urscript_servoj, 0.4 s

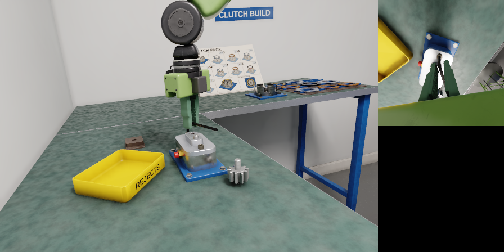R joints 1 44 88 0 49 35, 947 -22 74, 1 0 -100, -60 -80 0, 14. Torso joints 595. Base. Camera 886 571 260, 11 -95 -29, -99 -9 -8
servoj([0.0247, 0.7610, 1.5278, -0.0003, 0.8476, 0.6164])
rq_move(221)
set_torso([0.595])
set_base([0.000, 0.000, 0.0000])

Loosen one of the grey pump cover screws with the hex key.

servoj([0.0313, 0.7363, 1.5820, -0.0004, 0.8229, 0.0312])
set_base([0.000, 0.000, 0.0002])
